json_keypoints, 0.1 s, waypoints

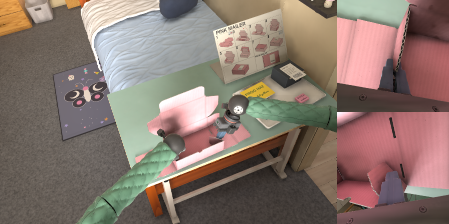R 788 -60 42, -2 44 -90, 2 -90 -44, 0. L 821 169 19, 41 1 -91, 2 -100 0, 2. Base. Camera 123 327 1129, 64 -16 -75, -36 -93 -10
{"right": {"points": [790.1, -113.0, 149.5, 787.9, -51.4, 46.0, 788.2, -69.4, 37.3]}, "left": {"points": [771.8, 168.1, 128.5, 821.2, 158.0, 19.0, 820.7, 180.5, 19.1]}, "base": [0.0, 0.0, 0.000]}

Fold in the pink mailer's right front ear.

{"right": {"points": [784.7, -94.5, 148.3, 779.3, -32.5, 45.2, 779.6, -50.4, 36.4]}, "left": {"points": [771.1, 168.1, 127.6, 820.8, 158.7, 18.3, 820.6, 178.7, 18.3]}, "base": [0.0, 0.1, 0.001]}
